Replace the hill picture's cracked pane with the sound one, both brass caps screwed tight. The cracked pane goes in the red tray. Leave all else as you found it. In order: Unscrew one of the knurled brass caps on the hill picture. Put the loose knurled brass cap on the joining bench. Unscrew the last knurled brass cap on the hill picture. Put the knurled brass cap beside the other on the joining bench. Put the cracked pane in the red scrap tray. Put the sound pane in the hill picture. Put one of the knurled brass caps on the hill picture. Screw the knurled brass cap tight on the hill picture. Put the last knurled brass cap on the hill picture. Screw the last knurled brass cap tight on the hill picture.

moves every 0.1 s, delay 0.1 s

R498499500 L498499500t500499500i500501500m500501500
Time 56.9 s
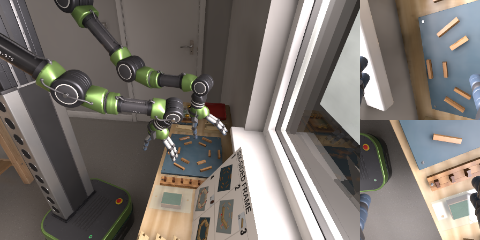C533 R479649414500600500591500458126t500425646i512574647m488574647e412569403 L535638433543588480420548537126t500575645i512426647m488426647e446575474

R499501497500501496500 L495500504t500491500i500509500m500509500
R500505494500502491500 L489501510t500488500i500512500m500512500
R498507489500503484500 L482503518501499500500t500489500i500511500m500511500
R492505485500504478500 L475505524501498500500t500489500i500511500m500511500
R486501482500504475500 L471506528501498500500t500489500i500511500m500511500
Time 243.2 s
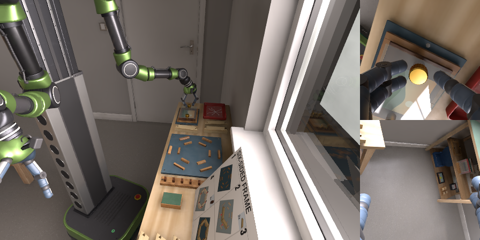C533 R407604323527568432475437427126t500425646i512574647m488574647e369587426 L520667560499600499598501522034t500527645i512475646m488475646e432587516

hold
Lt500495500i500504500m500504500
hold
Lt500495500
Lt500495500i500504500m500504500
Lt500495500m500504500
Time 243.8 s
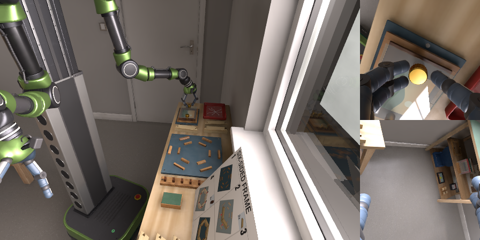C533 R407604323527568432475437427126t500425646i512574647m488574647e369587426 L520667560499600500597501522025t500522645i512479646m488479646e432587515

Li500504500
Lt500499500i500499500m500499500
Lt500489496i500507498m500507498
Lt500485493i500511496m500511496
Lt500489495i500508497m500509497
L499499499500511500500t500489495i500508497m500509497
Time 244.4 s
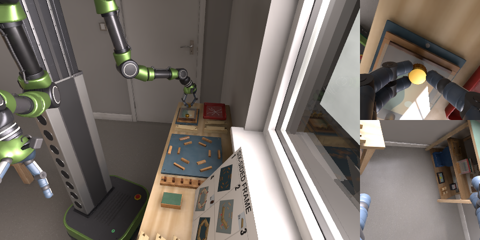C533 R407604323527568432475437427126t500425646i512574647m488574647e369587426 L520668560499600500597501522015t500515644i512483646m488482646e432587515

L499499499500529500500t500488495i500510497m500511496
L499499499500546499500t500487494i500511496m500512496
L499499499500560499500t500486494m500512496
L499499499500568499500t500483493i500512496m500514496
L499499499499572499500t500481491i500514495m500515494
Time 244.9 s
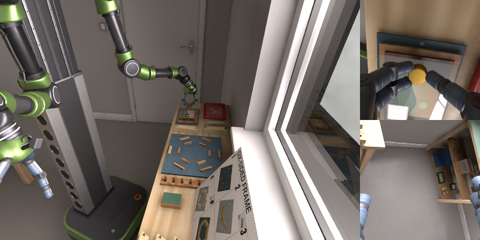C533 R407604323527568432475437427126t500425646i512574647m488574647e369587426 L520668560498600501596502472015t500516644i512484645m488483645e436586520

L499499500498574499500t500479490i500515494m500516494
L498499500498575499500
L498499500498575499500t500480491i500514495m500515494
L498499501499575500500t500481491i500513495
L498498501499574501500
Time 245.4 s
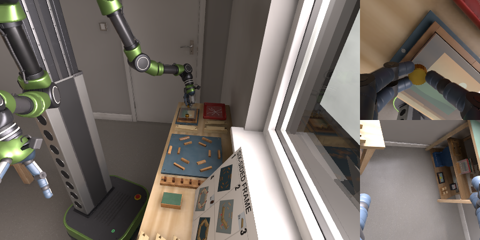C533 R407604323527568432475437427126t500425646i512574647m488574647e369587426 L520668559501600502525502403014t500516644i512485645m488484645e451580530

L498498501499574501500
L499498502499574501500
L499498502499575501500
L499498502500575501500
L499498502500575501500
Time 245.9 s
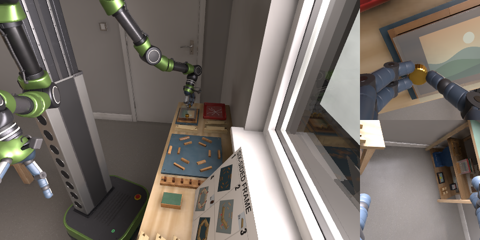C533 R407604323527568432475437427126t500425646i512574647m488574647e369587426 L519668560502600500429501429014t500516644i512485645m488484645e464573533

L500499502501574501500
L500499502501574501500
L500499502501575501500
L500498502501575501500
L500499502502575500500
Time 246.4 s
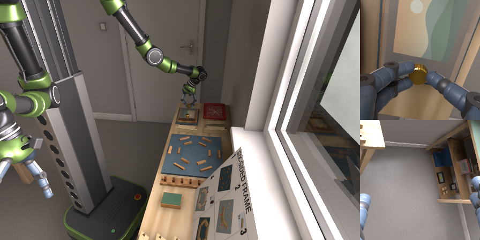C533 R407604323527568432475437427126t500425646i512574647m488574647e369587426 L519668560501600498403502525014t500516644i512485645m488484645e462577526

L501499502502575500500
L501499502502575500500
L501499501502575500500
L501499501502575499500
L501499500501575499500
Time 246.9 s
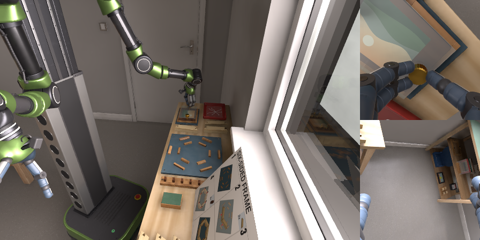C533 R407604323527568432475437427126t500425646i512574647m488574647e369587426 L520668560499600498472502596014t500516644i512485645m488484645e446584518

L501499500501574498500
L500499500501569498500
L500499500501564498500
L500499500502550498500
L500499501502531498500
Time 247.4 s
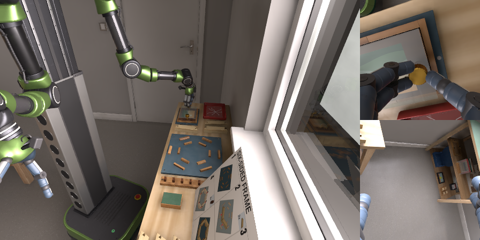C533 R407603323527568432475437427126t500425646i512574647m488574647e369587426 L520668560498600498564503577014t500516644i512485645m488484645e433587515

L500498501501515498500
hold
Li500514494m500515494
hold
hold
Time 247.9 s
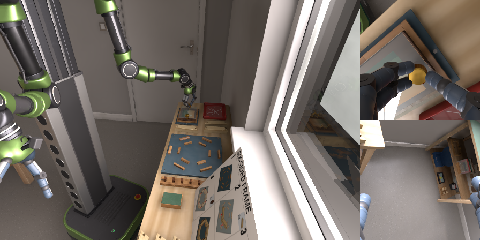C533 R407604323527568432475437427126t500425646i512574647m488574647e369587426 L520668560499600500578501563014t500515644i512485645m488484645e432587514

L499499500
Lt500487495i500510496m500510496
L499499500t500497499i500502499m500503499
L499499500500499499500t500501500i500499500m500499500
L499499500500498499500t500502500i500498500m500498500
L499499500500492500500t500503500i500497500m500497500
L499498500500476500500t500505500i500495500m500495500
L499498500500460500500t500507501i500493501m500494501
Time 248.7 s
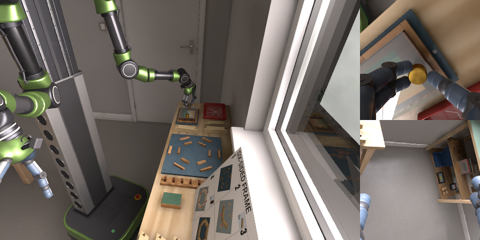C533 R407604323527568432475437427126t500425646i512574647m488574647e369587426 L520668560499600500574501567021t500519644i512481646m488480646e432587514

L499498501500445500500
L499497501501435500500t500504501
L499497501501429500500m500499500
L499497501502427500500
L499498501501426501500t500501500
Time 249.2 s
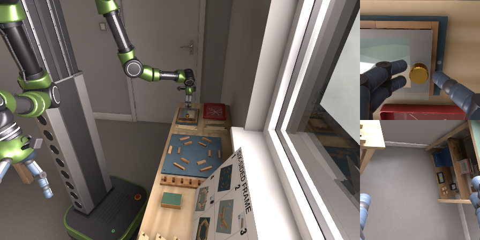C533 R407604323527568432475437427126t500425646i512574647m488574647e369587426 L520667560500600498503502600033t500525645i512475646m488475647e443585517

L498498501501426501500
L498498500500426502500
L497498500500426502500
L498498499499426502500
L497498499499425501500
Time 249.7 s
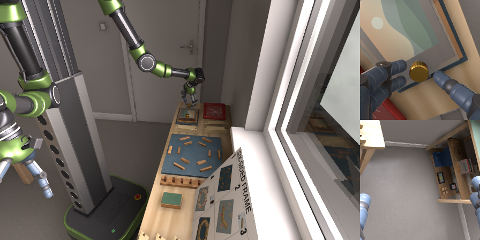C533 R407604323527568432475437427126t500425646i512574647m488574647e369587426 L520667560502600500421501562034t500526645i512475646m488475646e457580522

L498498498499425501500
L498498498499425501500
L498498498499426501500
L499498498498426500500
L498499498498426500500
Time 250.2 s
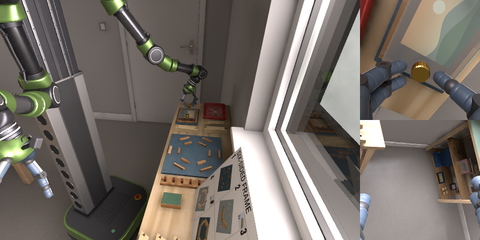C533 R407603323527568432475437427126t500425646i512574647m488574647e369587426 L520667560501600502407502463034t500526645i512475646m488475646e466573532

L499499498498426500500
L499499498499426499500
L500498499499425499500
L500498499499425499500
L500498499499425499500
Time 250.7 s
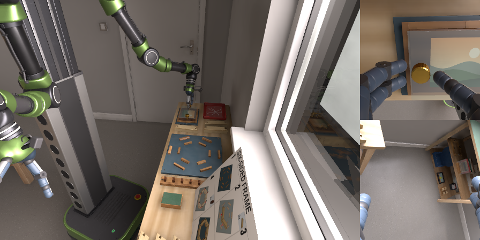C533 R407603323527568432475437427126t500425646i512574647m488574647e369587426 L520667560499600502495502400034t500526645i512475646m488475646e453579532

L500499499499426499500
L500499499500426498500
L500499499500426498500
L500500500501426498500
L500500500501429498500
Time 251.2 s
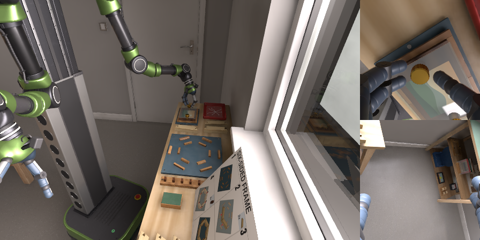C533 R407603323527568432475437427126t500425646i512574647m488574647e369587426 L520667560498600501577502436034t500526645i512475646m488475646e441585524

L500500500501433498500
L501499501501444498500
L501499501502464498500
L501499500502482498500
L500499500
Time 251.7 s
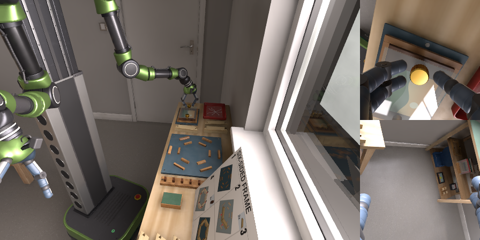C533 R407604323527568432475437427126t500425646i512574647m488574647e369587426 L520668560499600499598502519034t500526645i512475646m488475646e432587516

hold
hold
hold
Lt500498500i500502500m500502500
Lt500496500i500505500m500505500
Lt500496500
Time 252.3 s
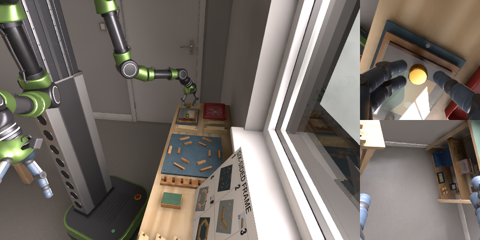C533 R407604323527568432475437427126t500425646i512574647m488574647e369587426 L520668560499600500597501523031t500524645i512476646m488477646e431587515

Lt500496500i500505500m500505500
Lt500496500i500505500m500505500
Lt500496500i500505500m500505500
Lt500499500i500501500m500501500
Lt500490496i500507497m500508497
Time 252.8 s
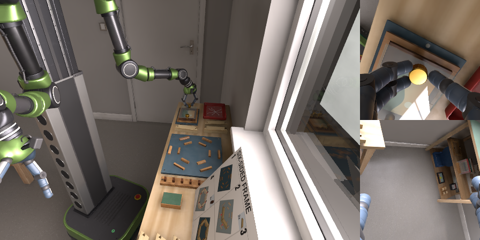C533 R407604323527568432475437427126t500425646i512574647m488574647e369587426 L520668560499600500597501523020t500519645i512483647m488482647e431587515

L500500500500501500500t500486494i500510496m500511496
L499500500499515500500t500490496i500507497m500509497
L499500500499533500500t500489495i500509497m500511496
L499499499500550500500t500487495i500510496m500512495
L499499499500562499500t500484494i500512496m500514495
L499499499499569499500t500481492i500514495m500517494
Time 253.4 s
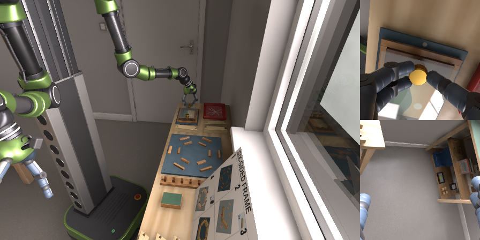C533 R407604323527568432475437427126t500425646i512574647m488574647e369587426 L520668560498600500600502495015t500516644i512485645m488483646e433587517

L499499499499572499500t500480491i500515494m500517493
L499499499498574499500t500478489i500516493m500519492
L499499500498574499500t500479490i500515494m500518493
L499499500498574500500
L498498500499574500500t500480491
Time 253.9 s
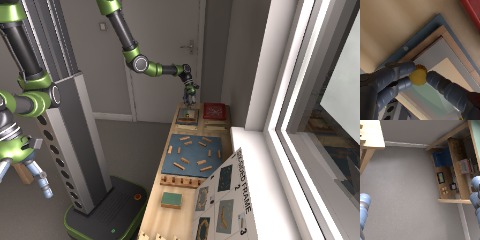C533 R407604323527568432475437427126t500425646i512574647m488574647e369587426 L520668560500600502541502409014t500516644i512486645m488484646e448582529

L498498500499575500500
L498499501499575501500
L498499501499574501500
L498498502500574501500
L498498502500574501500t500480491i500513495m500517493
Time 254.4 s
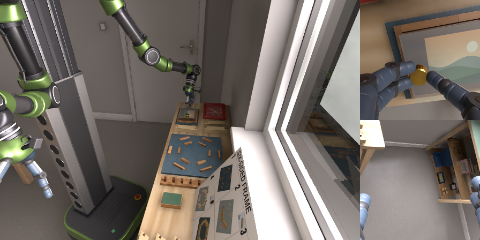C533 R407604323527568432475437427126t500425646i512574647m488574647e369587426 L520668560502600500442501418014t500516644i512486645m488484646e463574534

L499498502501575501500
L499499502501575501500
L500499503501575501500
L500499503502575501500t500481492m500516494
L500499503502575501500i500513495
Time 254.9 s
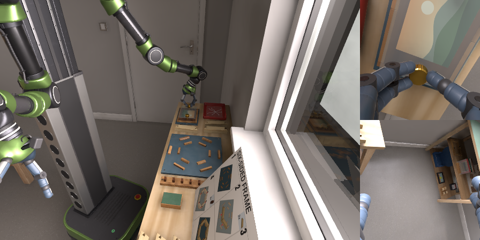C533 R407603323527568432475437427126t500425646i512574647m488574647e369587426 L519668560502600498400502498014t500516644i512486645m488484646e465574529

L500499502502575500500
L501499502502575500500t500482492m500515494
L501499502502575500500
L501499502502575499500
L501499501502575499500
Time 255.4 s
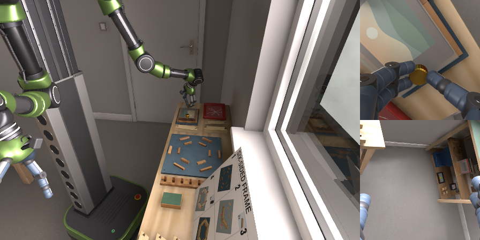C533 R407604323527568432475437427126t500425646i512574647m488574647e369587426 L519668560500600498457502590014t500516644i512486645m488484646e449583519

L501499501501575499500
L501499500501572499500
L501499500501567498500
L501499500501562497500
L501499501501547497500
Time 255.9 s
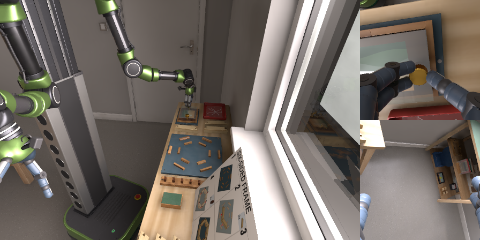C533 R407603323527568432475437427126t500425646i512574647m488574647e369587426 L520668560497600498545503589014t500516644i512486645m488484646e436587515

hold
L500499501502512498500t500483493i500512495
L500499501501504499500t500489496i500508497m500511496
Lt500487495i500509496m500512495
Lt500485494i500511496m500514495
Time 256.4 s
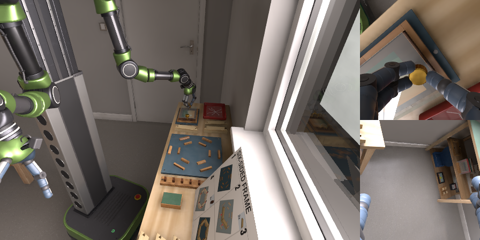C533 R407604323527568432475437427126t500425646i512574647m488574647e369587426 L520668560499600500577501563015t500516644i512485645m488484646e432587514

Lt500482492i500514494m500517493
Lt500488495i500510497m500512496
Lt500497499i500502499m500503499
L500499500500499500500t500502500i500499500m500499500
L500499500500498500500t500503500i500498500m500498500
L499499500500492500500t500504500i500497500m500497500
L499499500500476500500t500506500i500494500m500495500
